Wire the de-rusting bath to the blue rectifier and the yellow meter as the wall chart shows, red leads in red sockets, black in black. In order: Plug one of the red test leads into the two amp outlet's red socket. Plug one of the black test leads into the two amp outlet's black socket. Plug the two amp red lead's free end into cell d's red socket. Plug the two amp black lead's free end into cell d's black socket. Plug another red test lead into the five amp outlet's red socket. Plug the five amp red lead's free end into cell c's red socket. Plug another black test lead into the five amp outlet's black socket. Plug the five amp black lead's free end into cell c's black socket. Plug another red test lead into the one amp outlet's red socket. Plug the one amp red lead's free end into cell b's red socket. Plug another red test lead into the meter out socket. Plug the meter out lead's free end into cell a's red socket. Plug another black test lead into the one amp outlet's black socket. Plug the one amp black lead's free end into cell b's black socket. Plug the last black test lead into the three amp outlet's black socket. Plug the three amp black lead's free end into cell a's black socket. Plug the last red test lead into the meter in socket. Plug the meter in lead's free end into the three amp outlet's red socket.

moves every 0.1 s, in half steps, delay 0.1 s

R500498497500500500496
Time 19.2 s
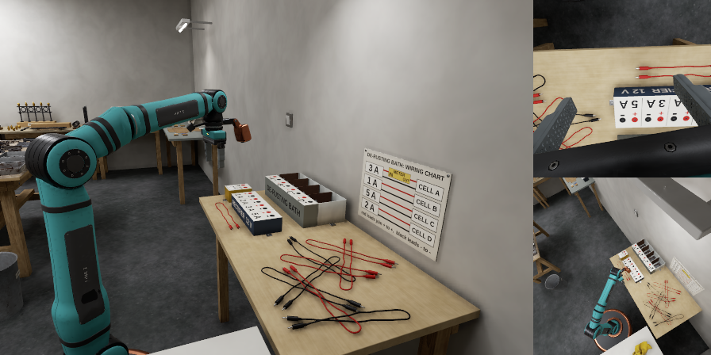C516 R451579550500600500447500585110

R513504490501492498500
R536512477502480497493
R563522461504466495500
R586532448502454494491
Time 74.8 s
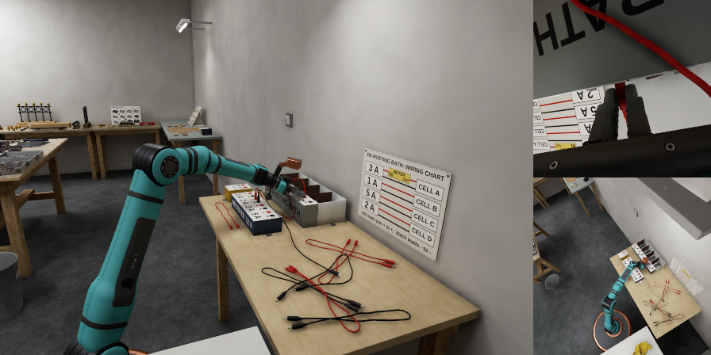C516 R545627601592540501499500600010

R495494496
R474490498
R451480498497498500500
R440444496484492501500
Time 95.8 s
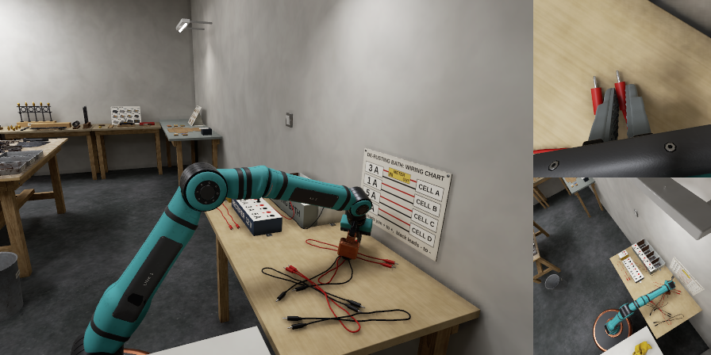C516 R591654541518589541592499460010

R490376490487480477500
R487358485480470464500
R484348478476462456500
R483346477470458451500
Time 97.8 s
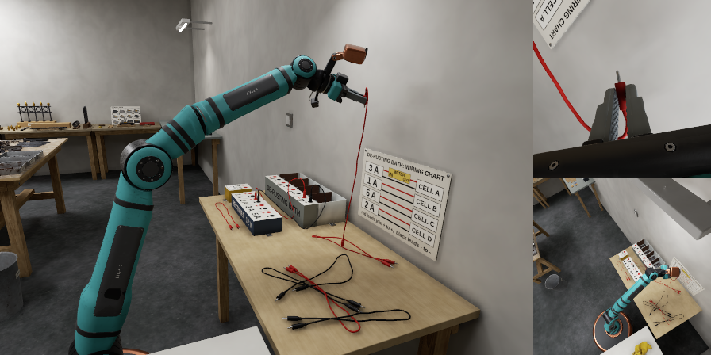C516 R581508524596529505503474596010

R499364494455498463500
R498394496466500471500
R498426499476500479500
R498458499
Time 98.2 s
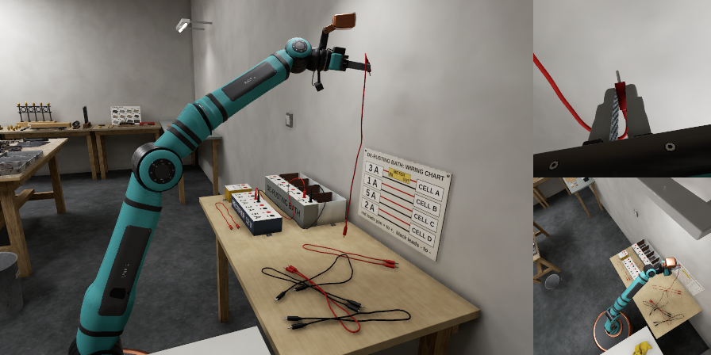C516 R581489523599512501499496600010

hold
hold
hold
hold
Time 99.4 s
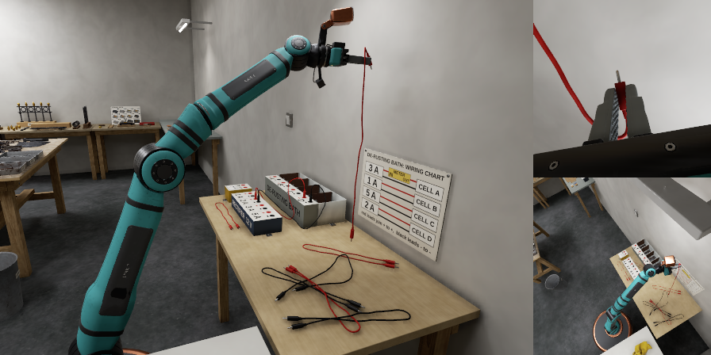C516 R581486523600509501499500600010

hold
hold
hold
hold
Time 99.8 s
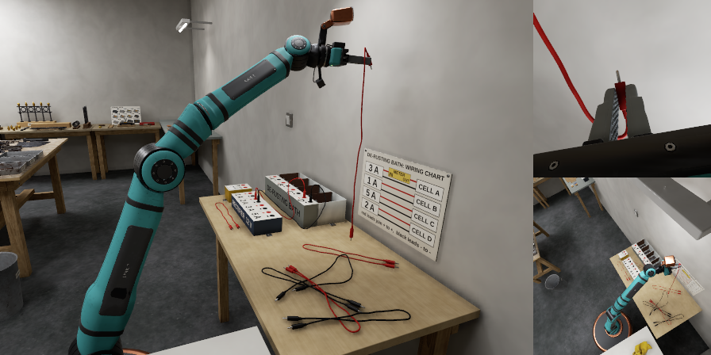C516 R581486523600509501499500600010

hold
hold
hold
hold
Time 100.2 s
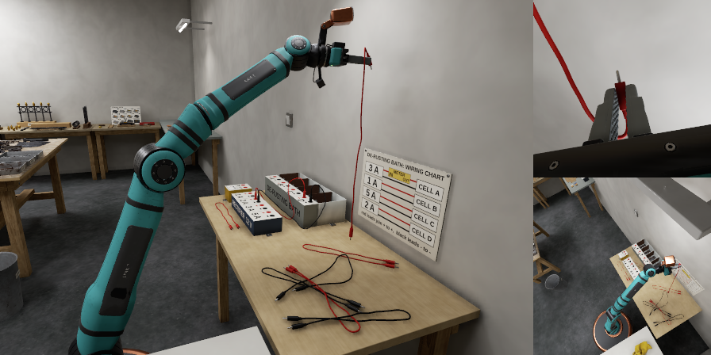C516 R581486523600509501499500600010

hold
hold
hold
hold
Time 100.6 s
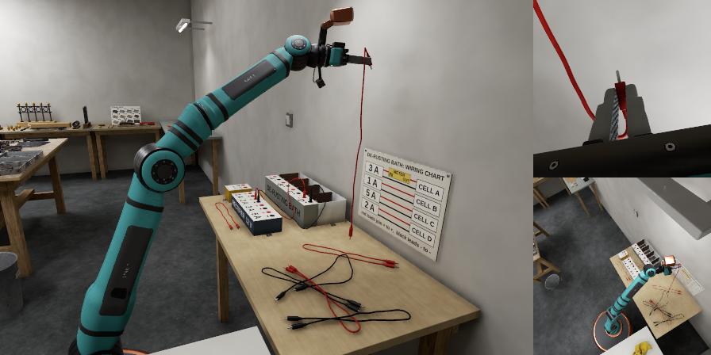C516 R581486523600509501499500600010

hold
hold
hold
hold
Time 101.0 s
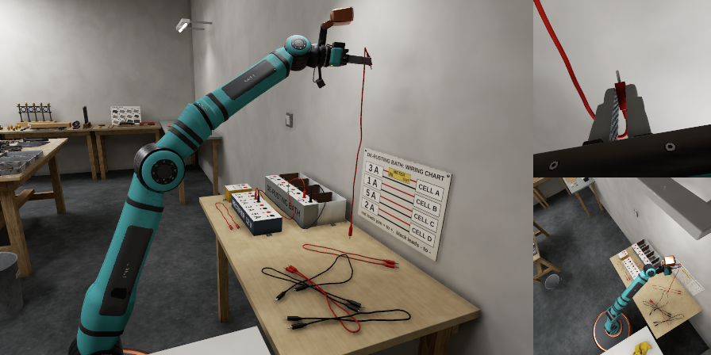C516 R581486523600509501499500600010

hold
hold
hold
hold
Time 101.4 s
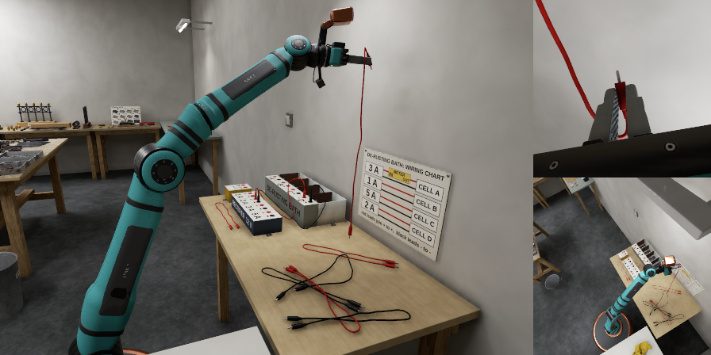C516 R581486523600509501499500600010

hold
hold
hold
hold
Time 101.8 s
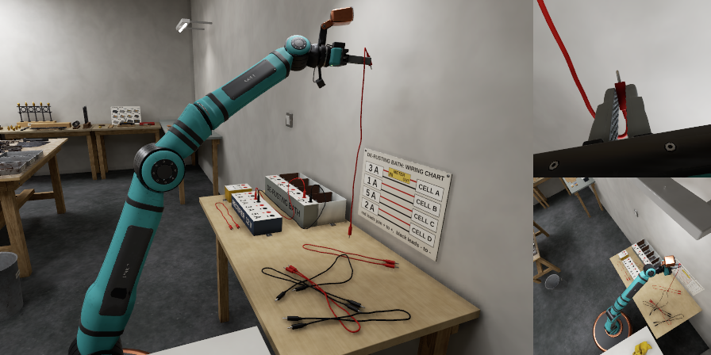C516 R581486523600509501499500600010

hold
hold
hold
hold
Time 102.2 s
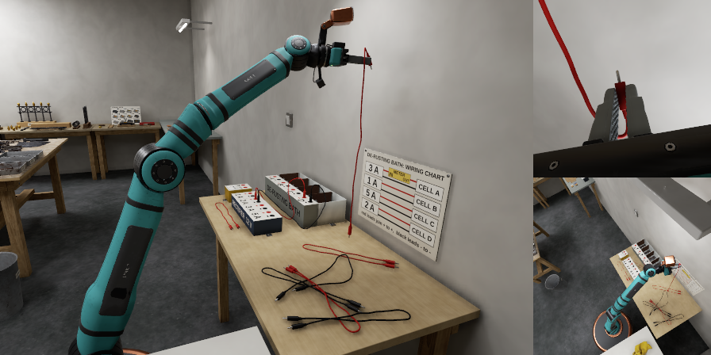C516 R581486523600509501499500600010

hold
hold
hold
hold
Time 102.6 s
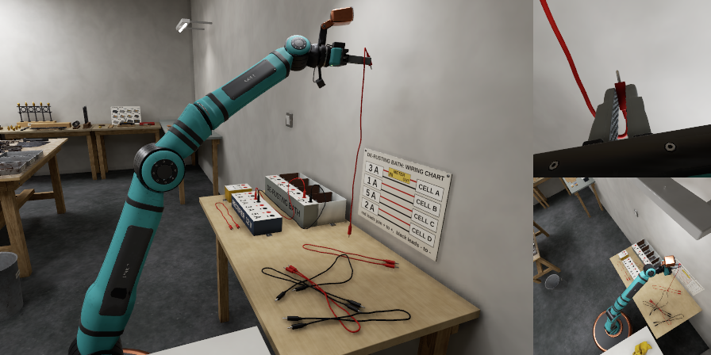C516 R581486523600509501499500600010

hold
hold
hold
hold
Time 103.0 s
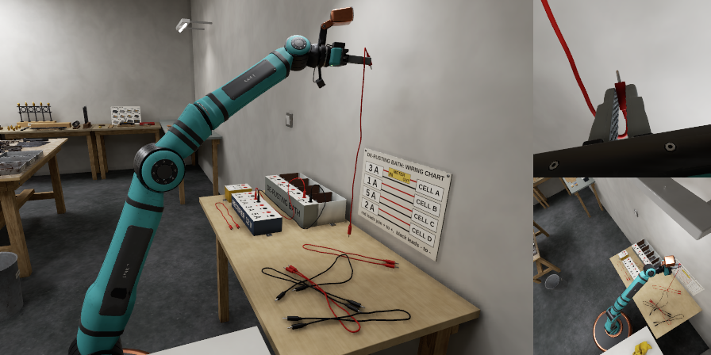C516 R581486523600509501499500600010

hold
hold
hold
hold
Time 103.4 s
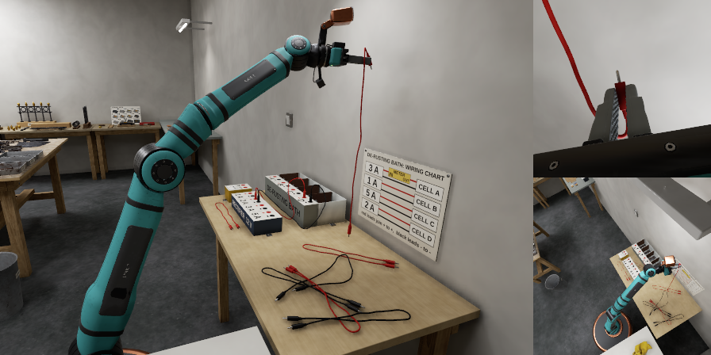C516 R581486523600509501499500600010

hold
hold
hold
hold
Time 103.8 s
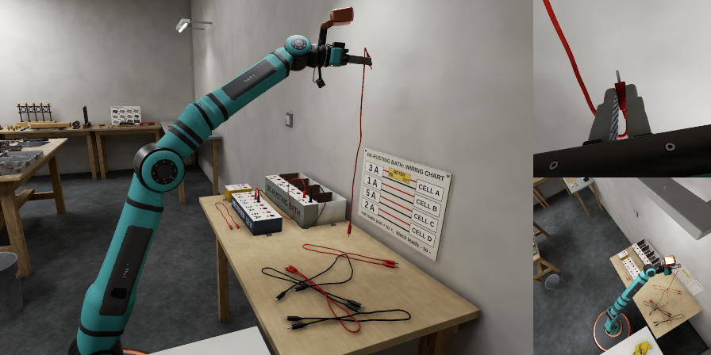C516 R581486523600509501499500600010

hold
hold
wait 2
R501502476500500503500
R505506448499500507500
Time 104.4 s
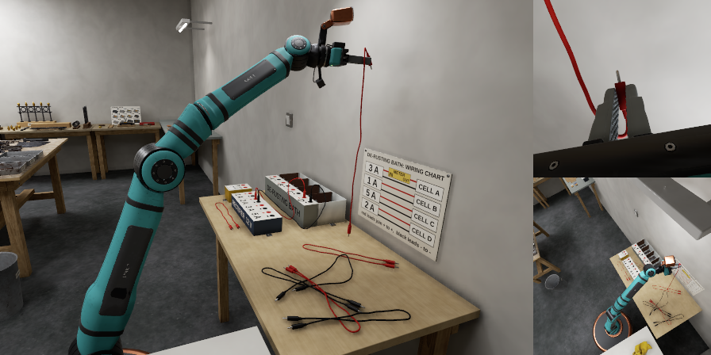C516 R582486523600509501499500600010

R507510422500500510500
R507512412499502512500
R507514409499502512500
R509514411499500512500
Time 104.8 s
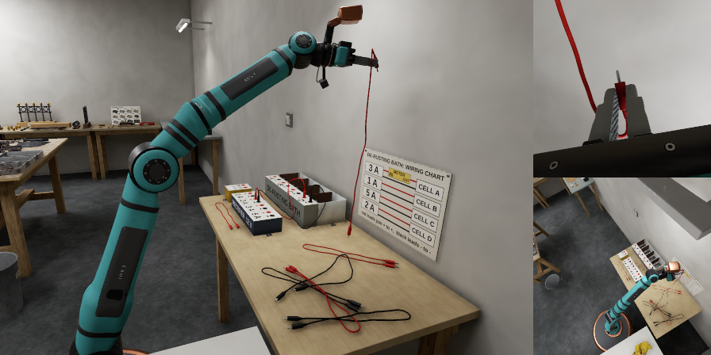C516 R583488509599515501499501600010

R509514411500500510500
R508514408500500510500
R507514409498502509500
R507512409498500509500
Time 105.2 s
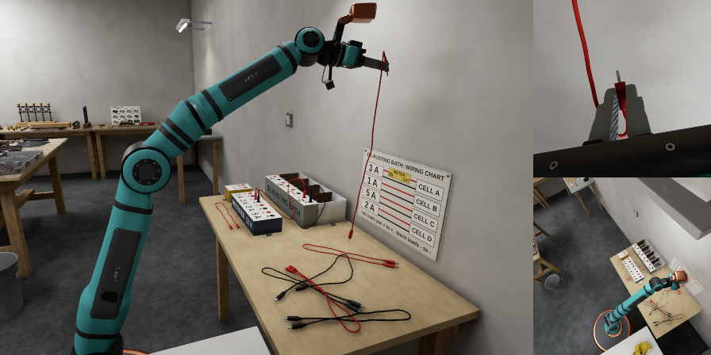C516 R586492490598522501499501600010

R509514411501500508500
R508514408501500508500
R506518408501502508500
R498528418503502510500
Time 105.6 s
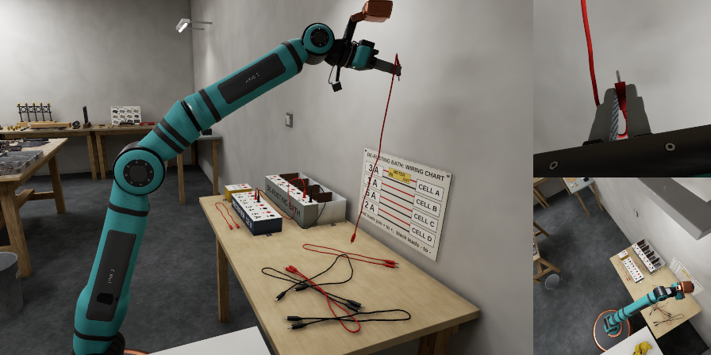C516 R588495475596527501499501600010

R480556457506502515500
R458582505507502521500
R442596559506502522500
R435594591505502519500
